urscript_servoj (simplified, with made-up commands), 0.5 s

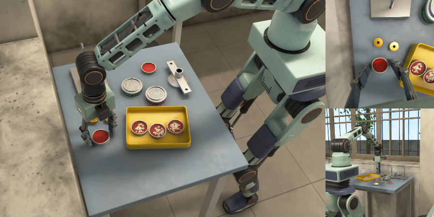R joints -10 64 -9 61 10 55 73, 672 66 31, 0 0 -100, -95 -31 0, 70. Torso joints 404. Base. Camera 733 699 929, -24 -58 -78, -95 32 5
servoj([-0.1784, 1.1233, -0.1511, 1.0692, 0.1662, 0.9568, 1.2766])
rq_move(125)
set_torso([0.404])
set_base([0.000, 0.000, 0.0000])

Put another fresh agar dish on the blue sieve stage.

servoj([-0.1781, 1.1264, -0.1508, 1.0682, 0.1665, 0.9553, 1.2765])
rq_move(160)
